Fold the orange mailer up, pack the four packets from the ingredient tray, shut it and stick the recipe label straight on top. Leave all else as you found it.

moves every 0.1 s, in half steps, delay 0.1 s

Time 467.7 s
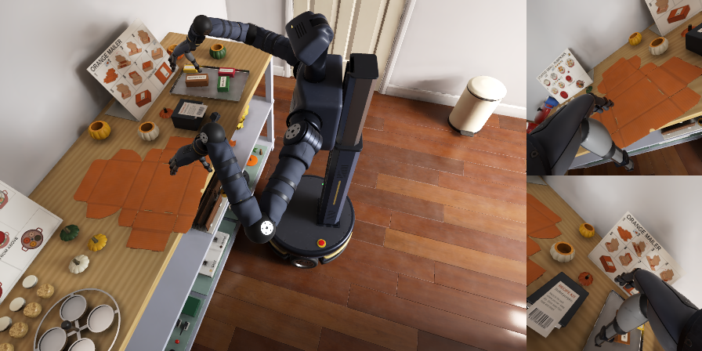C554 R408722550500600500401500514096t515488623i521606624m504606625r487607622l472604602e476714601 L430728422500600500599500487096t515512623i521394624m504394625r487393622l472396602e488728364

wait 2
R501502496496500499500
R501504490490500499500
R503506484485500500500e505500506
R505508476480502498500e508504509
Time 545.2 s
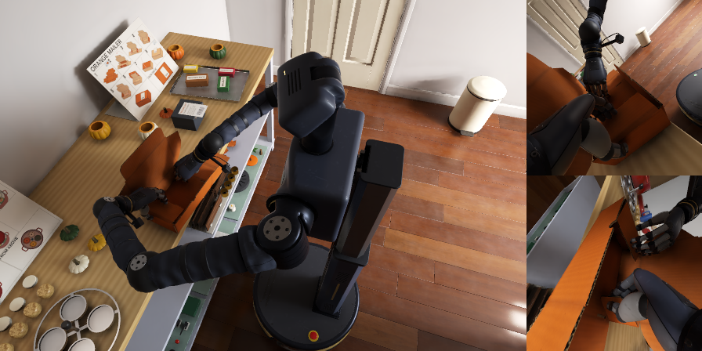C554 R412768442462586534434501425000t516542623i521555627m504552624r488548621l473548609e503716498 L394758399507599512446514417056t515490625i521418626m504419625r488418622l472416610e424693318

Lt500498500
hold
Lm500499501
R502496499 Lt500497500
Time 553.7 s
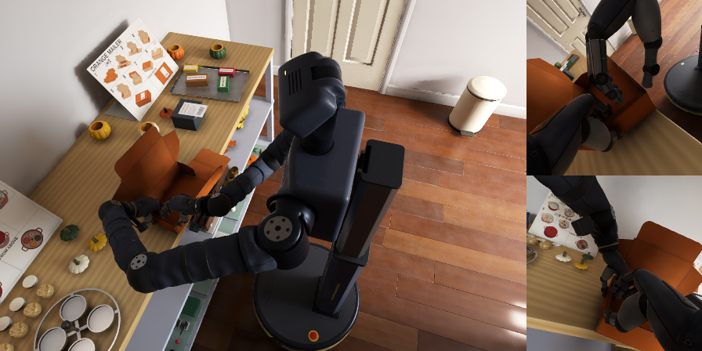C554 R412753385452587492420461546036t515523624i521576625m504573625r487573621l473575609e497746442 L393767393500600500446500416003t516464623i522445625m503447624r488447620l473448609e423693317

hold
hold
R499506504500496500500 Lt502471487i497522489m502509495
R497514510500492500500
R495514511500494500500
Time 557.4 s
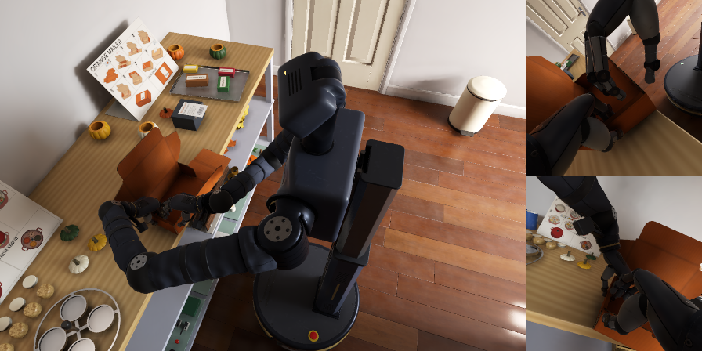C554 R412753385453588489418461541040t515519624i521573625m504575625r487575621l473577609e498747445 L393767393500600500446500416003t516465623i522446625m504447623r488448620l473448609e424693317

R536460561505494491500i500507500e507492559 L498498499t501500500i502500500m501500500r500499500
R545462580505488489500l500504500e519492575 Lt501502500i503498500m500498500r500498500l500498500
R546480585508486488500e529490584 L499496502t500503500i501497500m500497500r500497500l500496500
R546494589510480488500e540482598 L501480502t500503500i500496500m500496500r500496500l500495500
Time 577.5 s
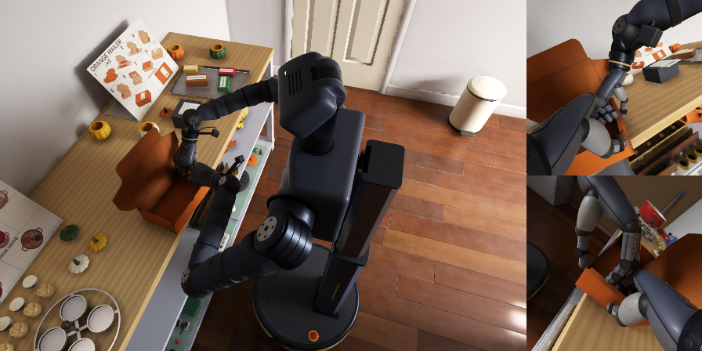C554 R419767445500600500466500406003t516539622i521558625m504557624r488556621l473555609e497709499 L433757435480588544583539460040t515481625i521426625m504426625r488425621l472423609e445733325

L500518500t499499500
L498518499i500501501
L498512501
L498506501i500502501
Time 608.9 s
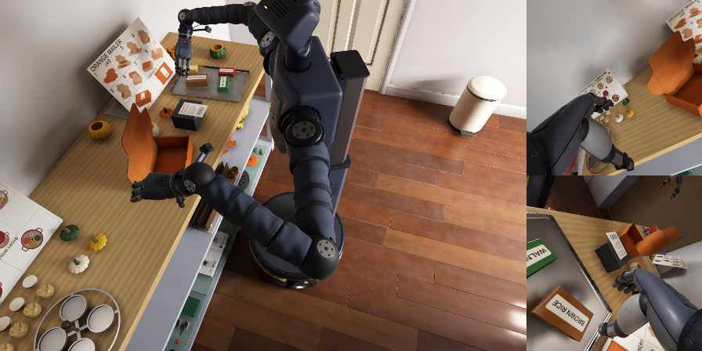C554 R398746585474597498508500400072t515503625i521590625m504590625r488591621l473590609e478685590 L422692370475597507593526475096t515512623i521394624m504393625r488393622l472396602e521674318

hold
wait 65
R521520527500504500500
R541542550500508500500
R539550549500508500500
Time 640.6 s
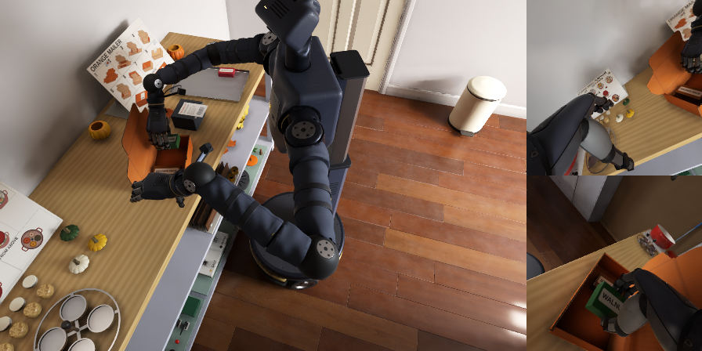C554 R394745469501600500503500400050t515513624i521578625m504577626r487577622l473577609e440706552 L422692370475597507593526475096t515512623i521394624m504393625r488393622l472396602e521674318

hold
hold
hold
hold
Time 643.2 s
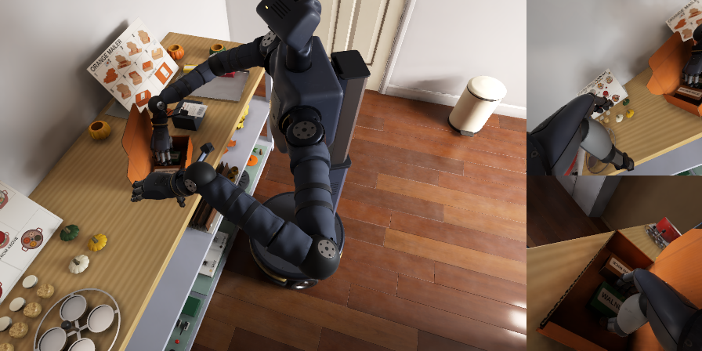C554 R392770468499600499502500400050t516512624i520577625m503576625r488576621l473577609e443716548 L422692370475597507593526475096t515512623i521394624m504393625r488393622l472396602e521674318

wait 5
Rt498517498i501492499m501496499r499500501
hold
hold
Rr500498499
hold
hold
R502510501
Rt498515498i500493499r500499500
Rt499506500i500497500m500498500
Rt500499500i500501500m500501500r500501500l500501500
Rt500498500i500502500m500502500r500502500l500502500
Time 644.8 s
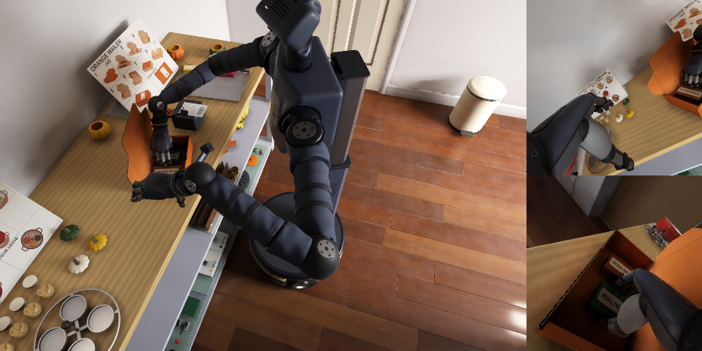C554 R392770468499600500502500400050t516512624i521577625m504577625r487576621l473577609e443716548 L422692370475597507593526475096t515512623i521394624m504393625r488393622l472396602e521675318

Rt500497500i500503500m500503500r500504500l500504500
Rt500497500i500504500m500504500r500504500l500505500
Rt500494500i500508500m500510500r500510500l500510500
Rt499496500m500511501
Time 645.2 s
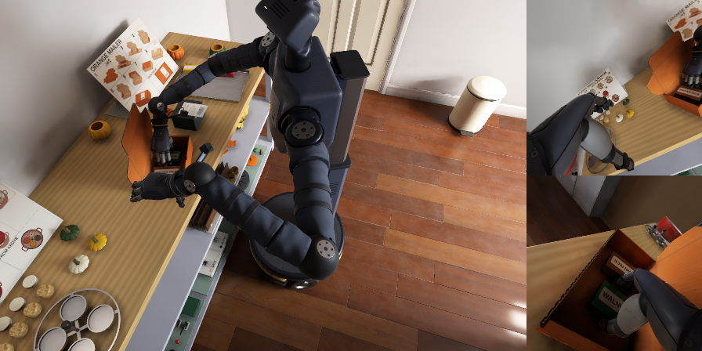C554 R392771468500600500503500400057t516509624i521581625m504579625r487580621l473581610e443716548 L422692370475597507593526475096t515512623i521394624m504393625r488393622l472396602e521675318

Rt499498500m500510501l500505499 L500500500
Rm500507500
Rt500501500m501504500
R500482500t500501500
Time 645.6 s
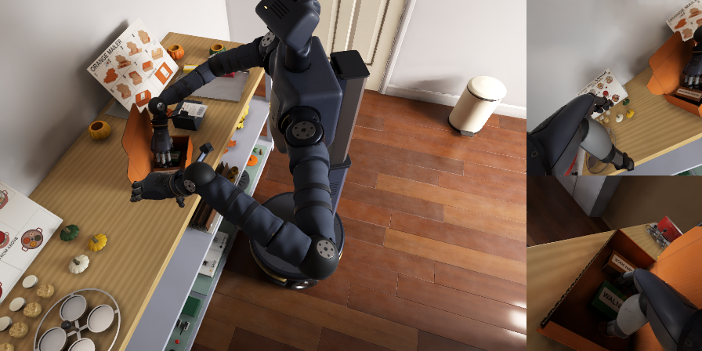C554 R392772468500600500503500400069t515505624i521588625m504591625r487588621l473589609e443716548 L422692370475597507593526475096t515512623i521394624m504393625r488393622l472396602e521675318

R500460500m501500500
R500424500m500498500
R500394500m499496500
R499398502e485456514
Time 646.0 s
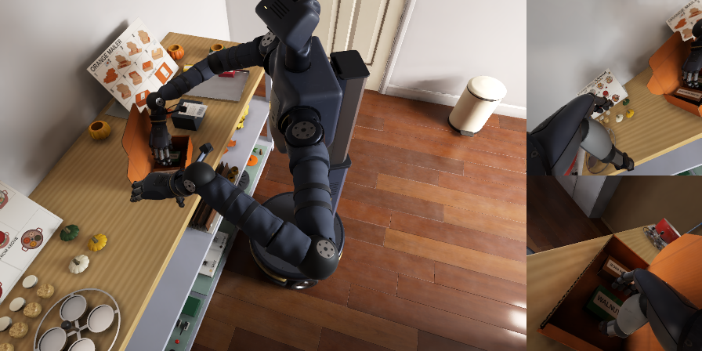C554 R392762468500600500503500400069t515506624i521588625m505592625r487588621l473589609e442713550 L422692370475597507593526475096t515512623i521394624m504393625r488393622l472396602e521675318

R501422502
R505456518501510498500m500499500
R507486538501524498500
R513500562500538500500
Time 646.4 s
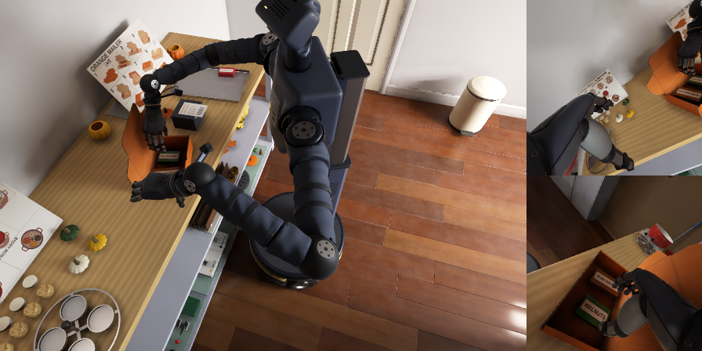C554 R392745470500600500499500400068t515506624i521588625m504588625r487588621l473589609e440706553 L422692370475597507593526475096t515512623i521394624m504393625r488393622l472396602e521674318

R519500583498550499500
R524500599498560499500
R528500609500566500500
R528500607500566500500
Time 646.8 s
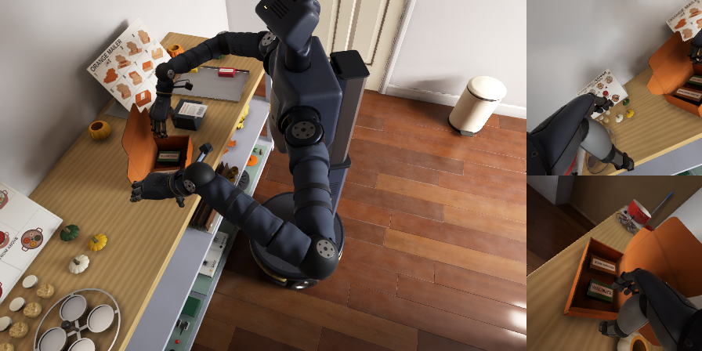C554 R396745487500600500463500407067t515506624i521588625m504588625r487588621l473589609e454703571 L422692370475597507593526475096t515512623i521394624m504393625r488393622l472396602e521674318

R525500604500564500500 L501500498
R525500597501560498500
R524500587501554498500
R524500580500550500500
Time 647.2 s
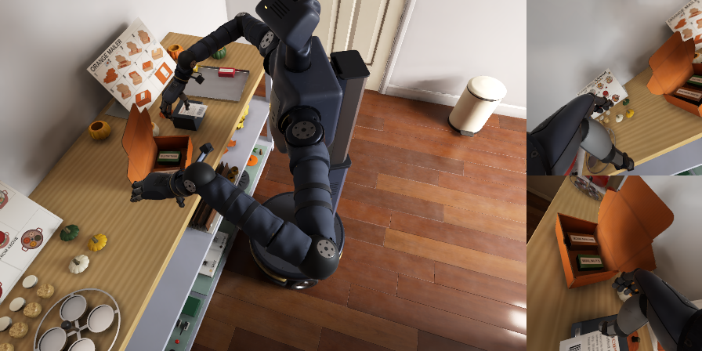C554 R402744511500600500423500436067t515506624i521588625m504588625r487588621l473589609e473692586 L422692370475597507593526475096t515512623i521394624m504393625r488393622l472396602e521674318

R526500579500550500500
R529500578501552498500
R531500578501554498500
R531500576500556500500
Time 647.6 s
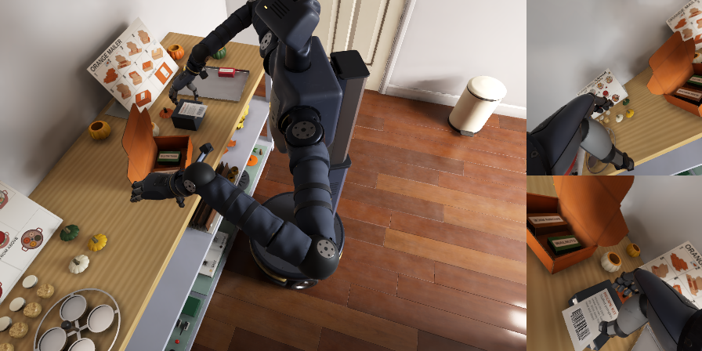C554 R407744529500600500405500470067t515506624i521588625m504588625r487588621l473589609e486679592 L422692370475597507593526475096t515512623i521394624m504393625r488393622l472396602e521674318

R530500574500556500500
R530498574501556498500
R532498574501554498500e535464502
R532500574500552500500
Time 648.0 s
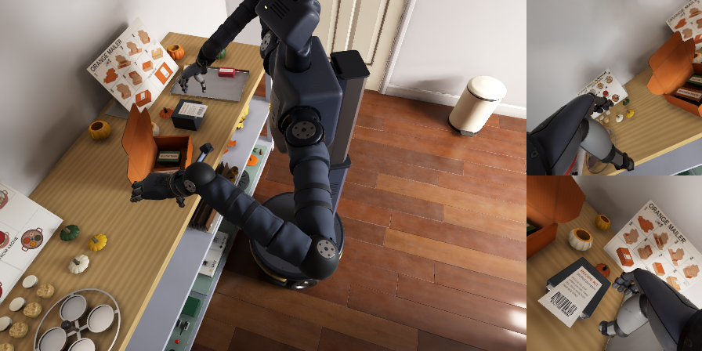C554 R414744546500600500401500513067t515506624i521588625m504588625r487588621l473589609e495667594 L422692370475597507593526475096t515512623i521394624m504393625r488393622l472396602e521674318

R530500574500550500500
R530500574500548500500
R529500576501548498500
R529498576501548498500
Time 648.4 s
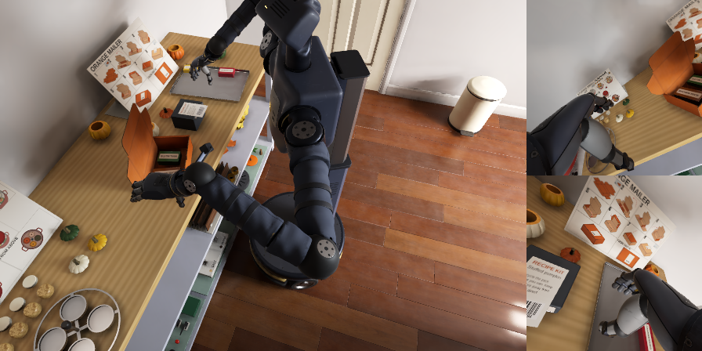C554 R421744563499600500413500550067t515506624i521588625m504588625r487588621l473589609e502660593 L422692370475597507593526475096t515512623i521394624m504393625r488393622l472396602e521674318

R529498576500548500500
R529498578500548500500
R529500578501550498500
R529500576501552498500
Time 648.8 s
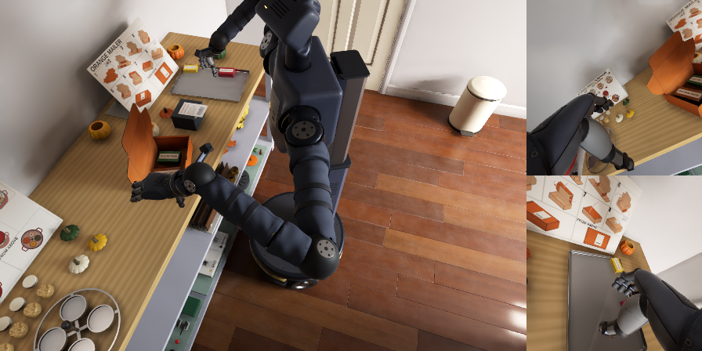C554 R428744580500600499438500578067t515506624i521588625m504588625r487588621l473589609e507656592 L422692370475597507593526475096t515512623i521394624m504393625r488393622l472396602e521674318

R529498576500552500500
R529498576502554501500
R529498576502556499500
R529500576501556498500
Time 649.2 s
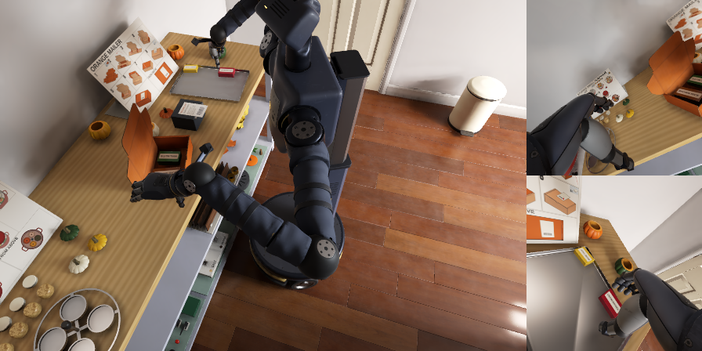C554 R434743597499600500474500597067t515506624i521588625m504588625r487588621l473589609e508654592 L422692370475597507593526475096t515512623i521394624m504393625r488393622l472396602e521674318

R528500573500554500500
R519500549500536500500
hold
R502498501 L500500500
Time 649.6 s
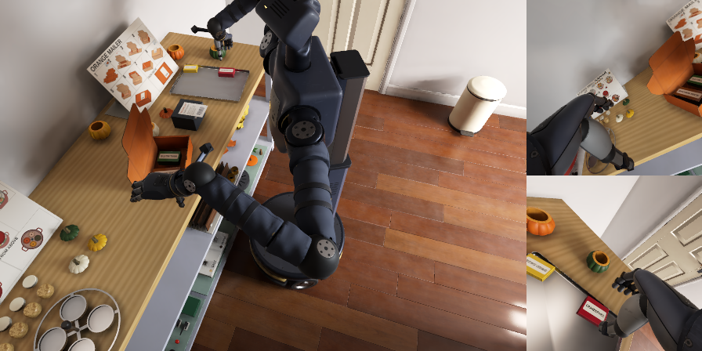C554 R440743612500600499512501599067t515506624i521588625m504588625r487588621l473589609e507655592 L422692370475597507593526475096t515512623i521394624m504393625r488393622l472396602e521674318

R501498498
hold
hold
hold
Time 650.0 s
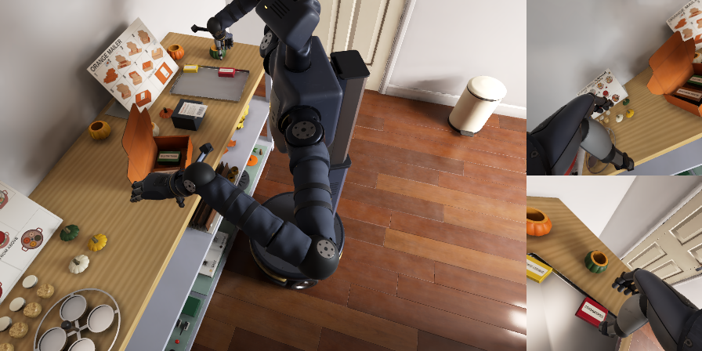C554 R440743612500600500512500599067t515506624i521588625m504588625r487588621l473589609e507655592 L422692370475597507593526475096t515512623i521394624m504393625r488393622l472396602e521674318

hold
hold
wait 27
R501502498500466500500t500495500i500505500m500505500r500505500l499506498
R501502496500430500500t500487500i500514500m500513500r500514500l500511496e539466487
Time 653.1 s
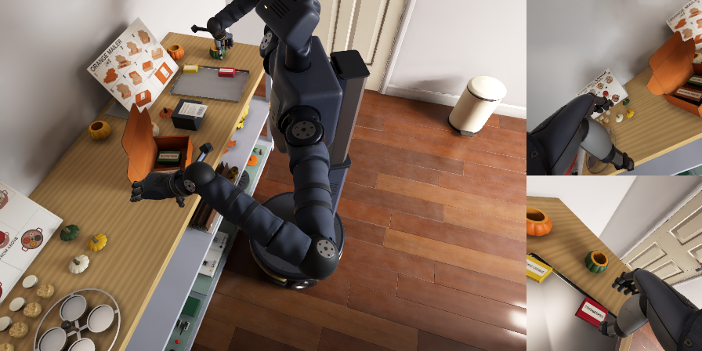C554 R440743612500600500512500599067t515506624i521588625m504588625r487588621l473589609e507655592 L422692370475597507593526475096t515512623i521394624m504393625r488393622l472396602e521674318

R504502495500420500500i500512500l500510495
R504504493500420500500r500507500l500507497
R500508494500422500500
R499510496499426502500 L500500500
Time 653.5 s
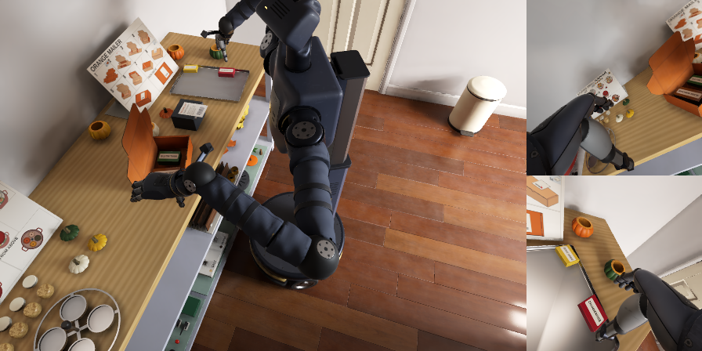C554 R440744611501600500457500590093t515493624i521601625m504601626r487602621l473598606e515648589 L422692370475597507593526475096t515512623i521394624m504393625r488393622l472396602e521675318

R501512496499434502500
R503514497500440500500 L500500500
R503516497500446500500
R501516498499452502500
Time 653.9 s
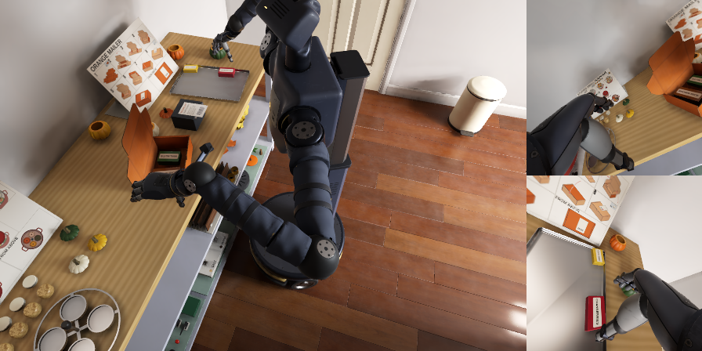C554 R440747610501600500418501557094t515493624i521601625m504601625r487602622l473600605e516643587 L422692370475597507593526475096t515512623i521394624m504393625r488393622l472396602e521675318

R501520498499460502500
R501522498500466500500
R501524498500472500500
R501524498500478500500
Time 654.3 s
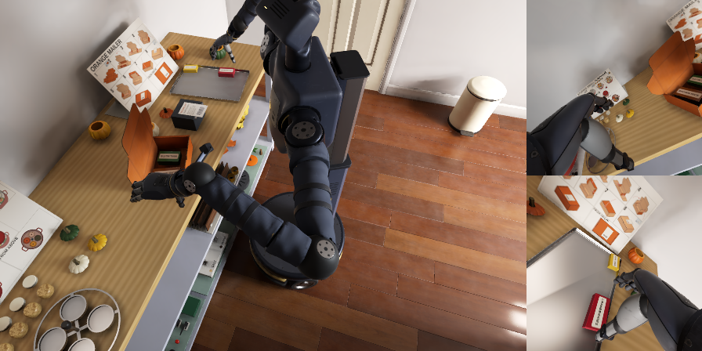C554 R440752609500600500404500527094t515493624i521601625m504601625r487602622l473600605e511642587 L422692370475597507593526475096t515512623i521394624m504393625r488393622l472396602e521675318

R500524500500484500500
R500528500499490502500 L500500500
R500538500
R500546500
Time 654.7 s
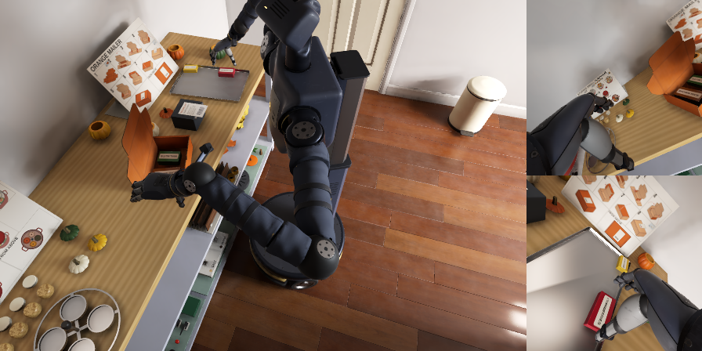C554 R441757609500600500401500514094t515493624i521601625m504601625r487602622l473600605e509646589 L422692370475597507593526475096t515512623i521394624m504393625r488393622l472396602e521675318

R498548499500500500500
R498548499
R500538500
R501524498
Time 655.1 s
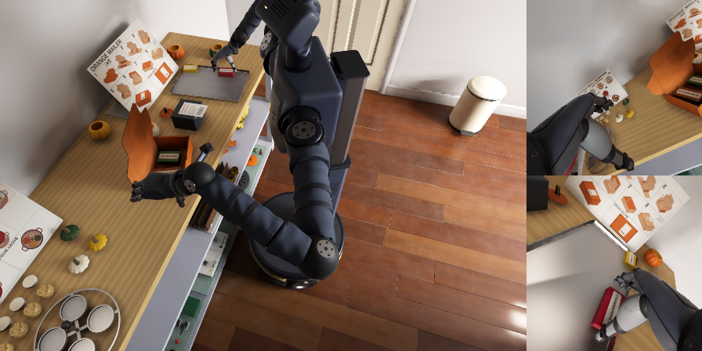C554 R440768609500600500401500514094t515493624i521601625m504601625r487602622l473600605e510657592 L422692370475597507593526475096t515512623i521394624m504393625r488393622l472396602e521675318

R502512501
hold
hold
hold
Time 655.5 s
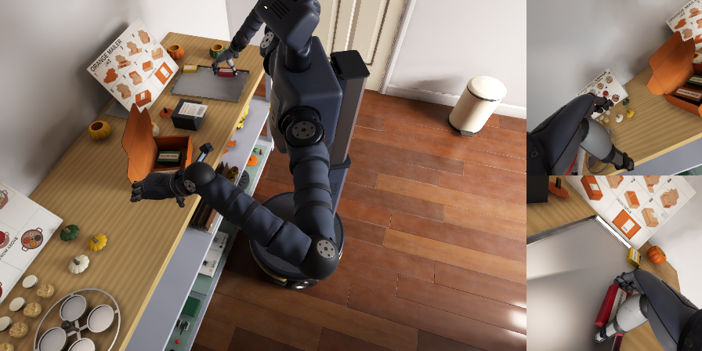C554 R440772609500600500401500514094t515493624i521601625m504601625r487602622l473600605e510660593 L422692370475597507593526475096t515512623i521394624m504393625r488393622l472396602e521675318

hold
hold
R500498500
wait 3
Rt500503500i500497500m500497500r500496500l500497502
Rt500511500i500488500m500489500r500488500l500496502
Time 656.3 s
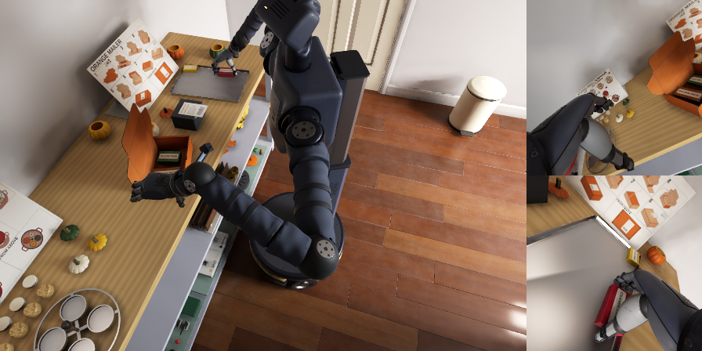C554 R440771609500600500401500514093t515493624i521601625m504601625r487602622l473600605e510660593 L422692370475597507593526475096t515512623i521394624m504393625r488393622l472396602e521675318

Rt500503501i500499500m500499500r500494500
Rt500509501i500497501m500498500r500496500l500496502
Rt500517501i500492501m500497500r500497500l500496502
Rt501523499i499487500m500493499r500497500
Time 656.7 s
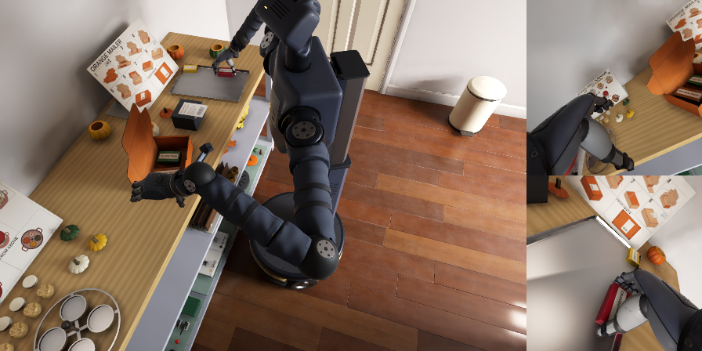C554 R440771609500600500401500514079t516501626i521595626m504596626r487594622l473595607e510660593 L422692370475597507593526475096t515512623i521394624m504393625r488393622l472396602e521675318

R502496501m500495500r500496500
R502480501t500519499
R500456500r501496500
R500422500
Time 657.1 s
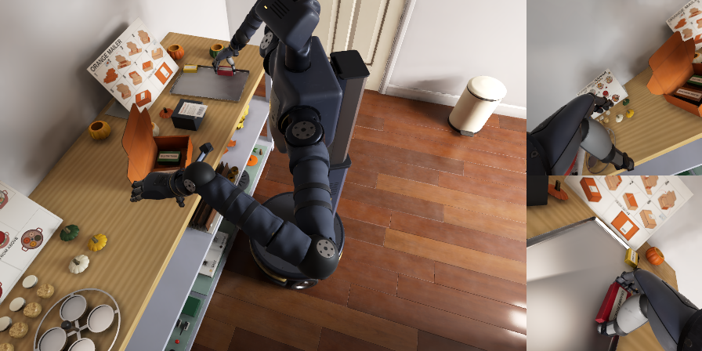C554 R441768609500600500401500514075t516503625i521593625m504594625r487593621l473593608e510658593 L422692370475597507593526475096t515512623i521394624m504393625r488393622l472396602e521675318

R501394498t499519500
R497410491
R493444483500498500500
R482472461
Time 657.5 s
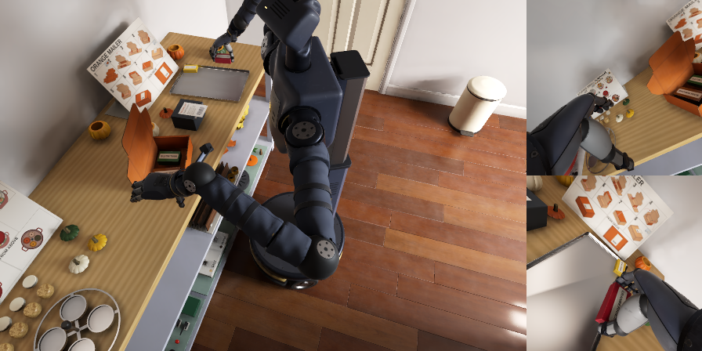C554 R440749608500600500401500514075t516503625i521593625m504594625r487593621l473593608e508640587 L422692369475597507593526475096t515512623i521394624m504393625r488393622l472396602e521675318

R473486438498498499500
R463492409498496499500
R456492389500496500500
R451494377500496500500
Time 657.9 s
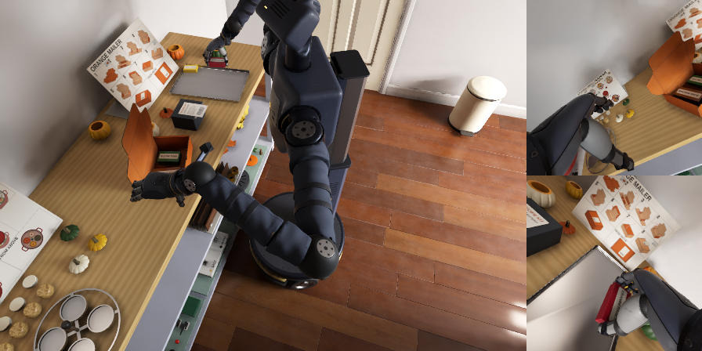C554 R433746592500600499401500511075t516503625i521593625m504594625r487593621l473593608e508637585 L422692370475597507593526475096t515512623i521394624m504393625r488393622l472396602e521675318

R449496372500496500500e478536518
R449498376500496500500
R453500386500496500500
R454500394499496502500
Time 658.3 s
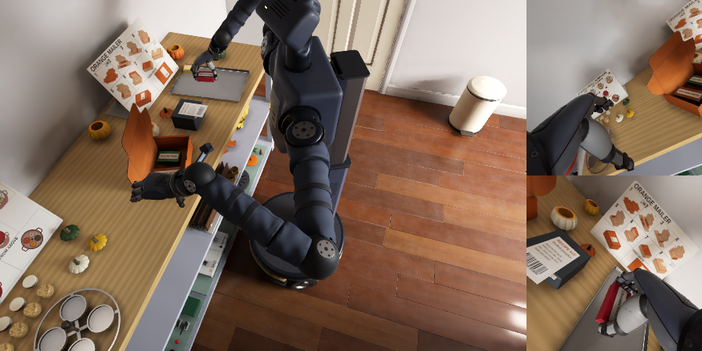C554 R422745564500600500400500509075t516503625i521593625m504594625r487593621l473593608e504645589 L422692370475597507593526475096t515512623i521394624m504393625r488393622l472396602e521674318

R457498401499496502500
R456498403500496500500
R455500401500496500500
R455502401500496500500
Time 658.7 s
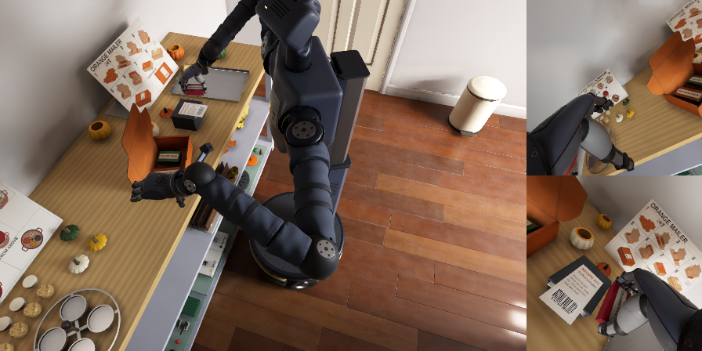C554 R413745541500600500400500506075t516503625i521593625m504594625r488593621l473593608e493665593 L422692370475597507593526475096t515512623i521394624m504393625r488393622l472396602e521674318

R457500401500496500500t498519500i501490501r500496500
R463500401500496500500
R468500398499496502500
R471500395499496502500
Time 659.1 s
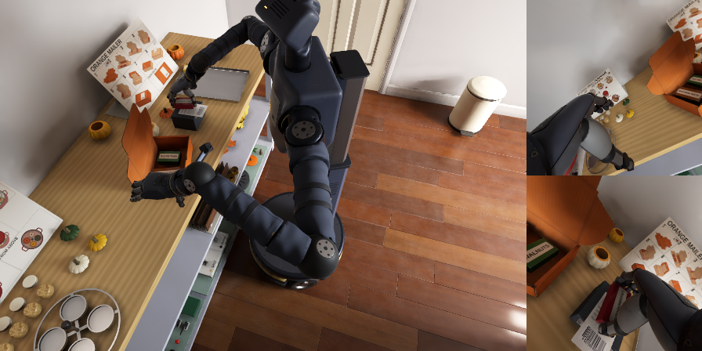C554 R404745519500600499400500503075t515503625i521593626m504594625r487593621l473593608e478698587 L422692370475597507593526475096t515512623i521394624m504393625r488393622l472396602e521674318

R475500394500496500500e420572419
R477500395e422556414
R480500394502496501500t501519500e427546409
R482500394
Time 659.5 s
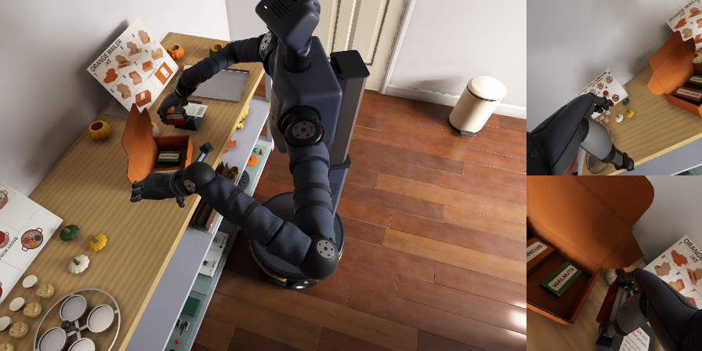C554 R398746495500600500400500500075t514503625i522593626m504594625r487593621l473593608e460715569 L422692370475597507593526475096t515512623i521394624m504393625r488393622l472396602e521674318

R481498396499498502500
R481498396499498502500
R484500399500496500500
R490500434
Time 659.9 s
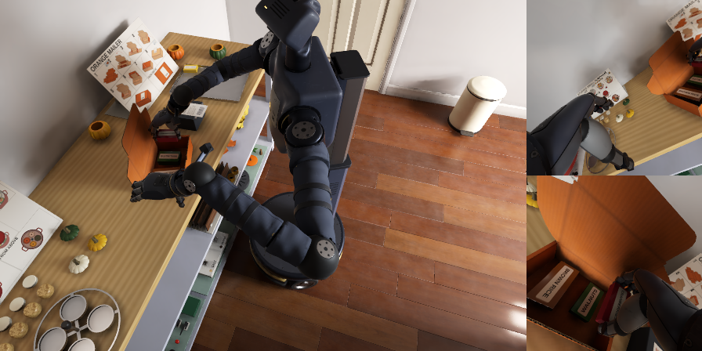C554 R394745472500600500400500498075t515503625i522593626m504594625r487593621l473593608e447722547 L422692370475597507593526475096t515512623i521394624m504393625r488393622l472396602e521674318

R496498478
hold
hold
R501500502
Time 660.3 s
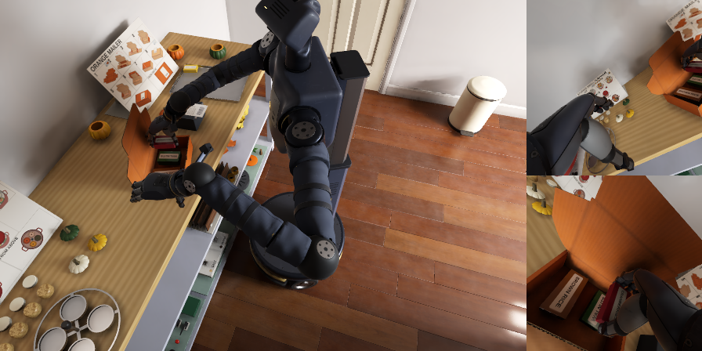C554 R393745466500600500400500497075t515503625i522593626m504594625r487593621l473593608e444723539 L422692370475597507593526475096t515512623i521394624m504393625r488393622l472396602e521674318

hold
R501500498
R502502499
R502502501
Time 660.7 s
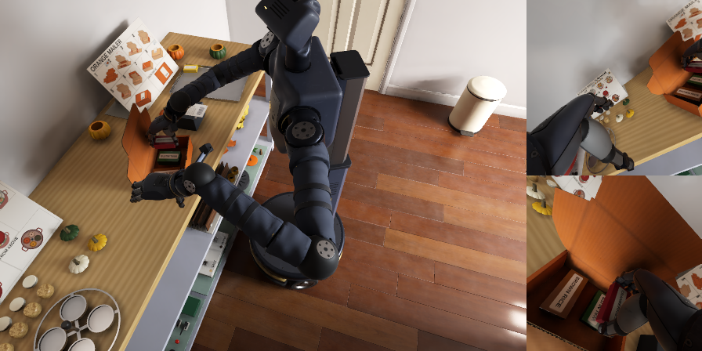C554 R393745466500600500400500497075t515503625i522593626m504594625r487593621l473593608e444723539 L422692370475597507593526475096t515512623i521394624m504393625r488393622l472396602e521674318

hold
hold
hold
hold
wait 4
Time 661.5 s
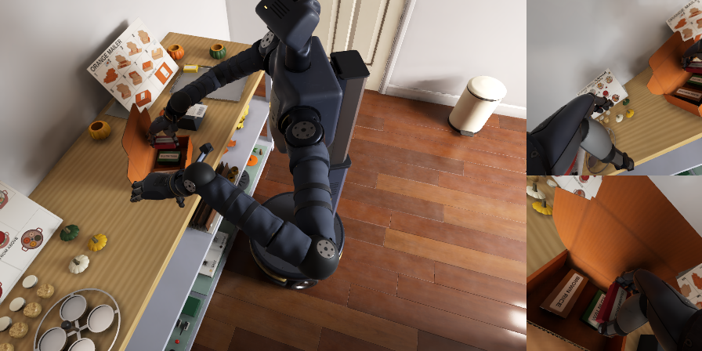C554 R394746466500600500400500497075t515503625i522593626m504594625r487593621l473593608e444723539 L422692370475597507593526475096t515512623i521394624m504393625r488393622l472396602e521674318

hold
Rt501519500i499490501
hold
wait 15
R500522500
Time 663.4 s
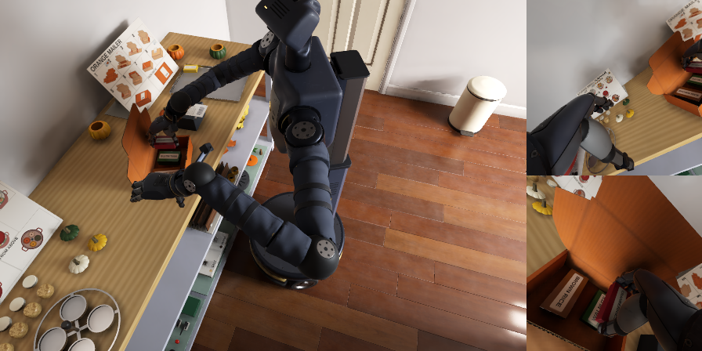C554 R394746466500600500400500497075t516503625i521593626m504594625r487593621l473593608e444723539 L422692370475597507593526475096t515512623i521394624m504393625r488393622l472396602e521674318

R498546499e512510508
R498558499t499519500i500489501
R499558502
R502552501
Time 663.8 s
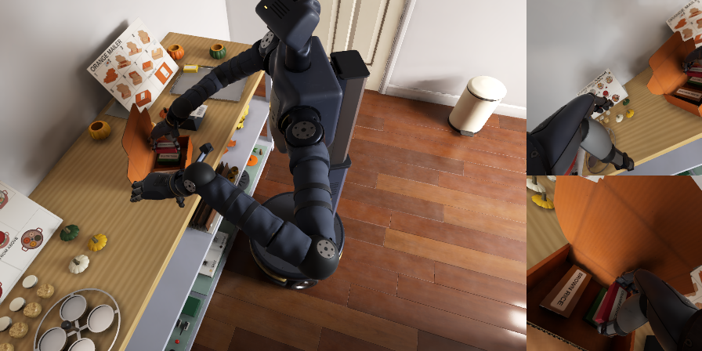C554 R393754466500600500400500497075t516503625i521593626m504594625r487593621l473593608e446726540 L422692370475597507593526475096t515512623i521394624m504393625r488393622l472396602e521674318

R500540500
R500528500
R500518500
hold
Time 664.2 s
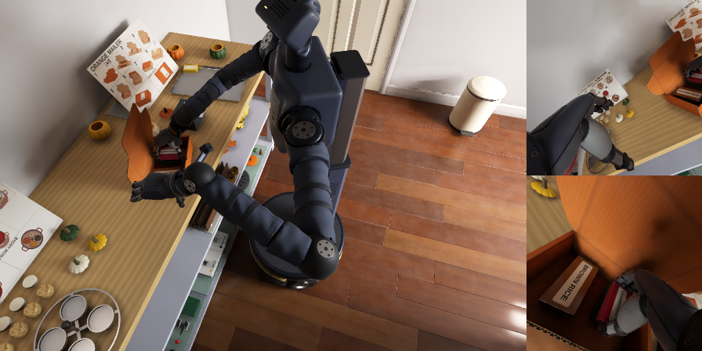C554 R393764466500600500400500497075t516503625i521593626m504594625r487593621l473593608e449729541 L422692370475597507593526475096t515512623i521394624m504393625r488393622l472396602e521674318

R500502500
hold
hold
hold
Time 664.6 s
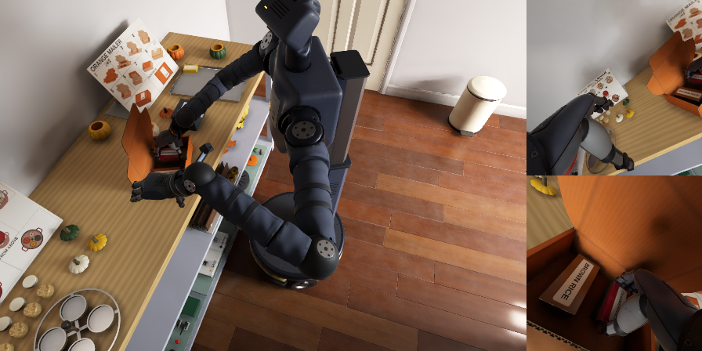C554 R393765466500600500400500497075t515503625i521593626m504594625r487593621l473593608e450729541 L422692370475597507593526475096t515512623i521394624m504393625r488393622l472396602e521674318

hold
R502498501
hold
R499498502
hold
